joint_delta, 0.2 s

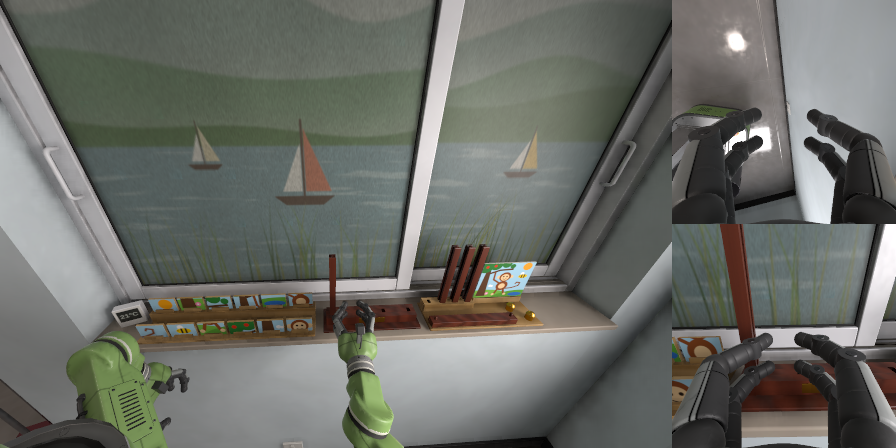R joints -42 -30 63 74 -47 -32 150, 571 112 995, 94 33 0, 33 -94 1, 23, tips 18 -20 146, 18 20 146, -18 19 146, -18 -19 146. L joints 62 -38 94 56 140 132 -96, 289 519 839, 17 3 -98, 96 20 17, 50, tips 18 33 146, 18 -33 147, -18 -33 147, -18 33 147. Torso joints 622. Base. Camera 119 27 1499, 86 25 -45, 28 -96 0

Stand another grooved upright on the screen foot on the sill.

R593446556480597592371502t500499501i500501501m500500500r500499500 L500500500500500500500501t500499500i500500500m500500500r500500500 B500500500
